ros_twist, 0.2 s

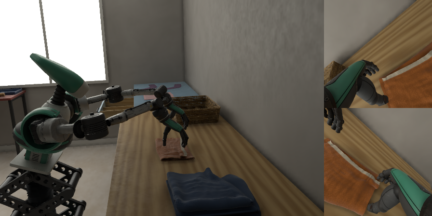R 690 -138 864, -10 -2 -99, 99 2 -10, 76, tips 15 1 125, 21 92 126, 4 92 125, -12 93 121, -28 94 107. L 736 100 872, -10 0 -99, -99 -2 10, 76, tips 15 -2 124, 21 -92 125, 4 -92 125, -13 -93 122, -28 -94 107. Base. Camera 551 -1540 1393, 6 97 -24, 100 -7 -4

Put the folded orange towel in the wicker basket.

right_twist: {linear: {x: -0.058, y: -0.009, z: -0.027}, angular: {x: -0.03, y: 0.17, z: 0.00}}
right_gripper: {position: 0.075}
right_thumb: {thumb_x: 0.000, thumb_y: 0.000, thumb_z: 0.000}
right_index: {index_x: 0.000, index_y: 0.000, index_z: 0.000}
right_middle: {middle_x: 0.000, middle_y: 0.000, middle_z: 0.000}
right_ring: {ring_x: 0.000, ring_y: 0.000, ring_z: 0.000}
right_little: {little_x: 0.000, little_y: 0.000, little_z: 0.000}
left_twist: {linear: {x: -0.001, y: -0.004, z: -0.017}, angular: {x: 0.01, y: 0.15, z: 0.00}}
left_gripper: {position: 0.076}
left_thumb: {thumb_x: 0.000, thumb_y: 0.000, thumb_z: 0.000}
left_index: {index_x: 0.000, index_y: 0.000, index_z: 0.000}
left_middle: {middle_x: 0.000, middle_y: 0.000, middle_z: 0.000}
left_ring: {ring_x: 0.000, ring_y: 0.000, ring_z: 0.000}
left_little: {little_x: 0.000, little_y: 0.000, little_z: 0.000}
cmd_vel: {linear: {x: 0.000, y: 0.000}, angular: {z: 0.00}}
